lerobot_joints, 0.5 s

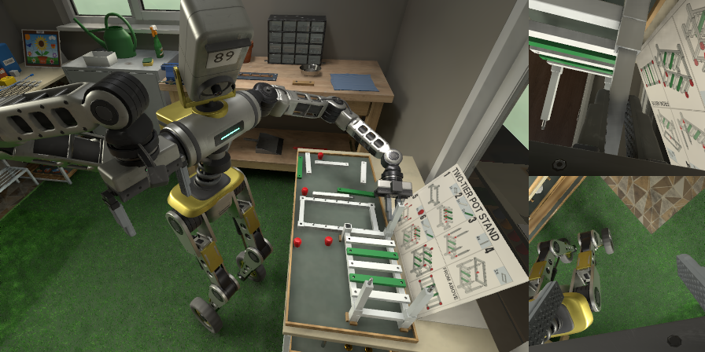R joints 20 129 16 117 -39 102 -149, 247 -319 474, 0 0 -100, 0 -100 0, 110. L joints 60 57 -77 70 144 -44 -84, 569 266 142, 45 -74 -50, 86 52 0, 16. Torso joints 439. Base. Camera 612 -463 844, -48 59 -66, 78 62 -1
{"right_j1.pos": 20.4, "right_j2.pos": 128.5, "right_j3.pos": 15.5, "right_j4.pos": 117.1, "right_j5.pos": -38.8, "right_j6.pos": 102.0, "right_j7.pos": -148.9, "right_grip.pos": 100, "left_j1.pos": 59.6, "left_j2.pos": 57.3, "left_j3.pos": -77.2, "left_j4.pos": 70.3, "left_j5.pos": 144.0, "left_j6.pos": -43.6, "left_j7.pos": -84.5, "left_grip.pos": 15, "t1.pos": 439.4, "forward.pos": 0.0, "left.pos": 0.0, "turn_left.pos": 0.0}

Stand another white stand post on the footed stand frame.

{"right_j1.pos": 20.4, "right_j2.pos": 128.5, "right_j3.pos": 15.5, "right_j4.pos": 117.2, "right_j5.pos": -38.9, "right_j6.pos": 101.9, "right_j7.pos": -148.9, "right_grip.pos": 100, "left_j1.pos": 57.9, "left_j2.pos": 56.8, "left_j3.pos": -75.1, "left_j4.pos": 70.0, "left_j5.pos": 141.9, "left_j6.pos": -43.8, "left_j7.pos": -83.7, "left_grip.pos": 25, "t1.pos": 439.7, "forward.pos": 0.0, "left.pos": 0.0, "turn_left.pos": 0.0}
